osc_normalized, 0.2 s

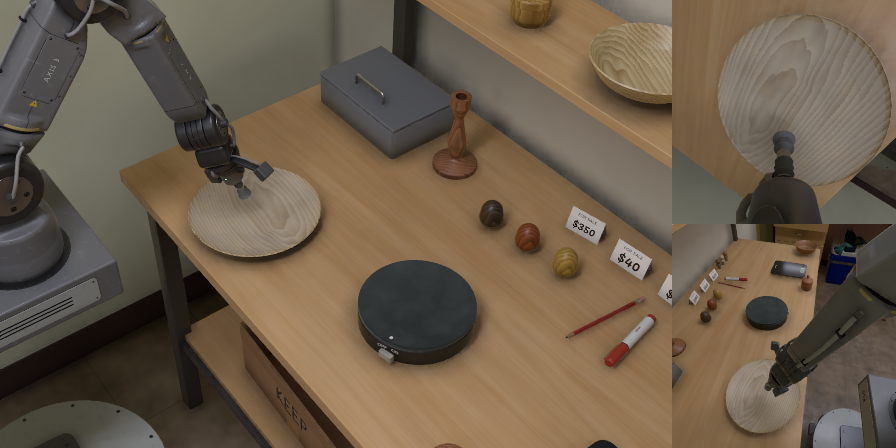R 470 -31 831, 35 -1 -94, -75 -60 -27, 40. Camera -189 -1228 2050, 42 59 -69, 81 -59 -1

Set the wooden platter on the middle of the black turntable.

[0.001, 0.020, -0.042, 0.003, -0.017, -0.020, -1.00]
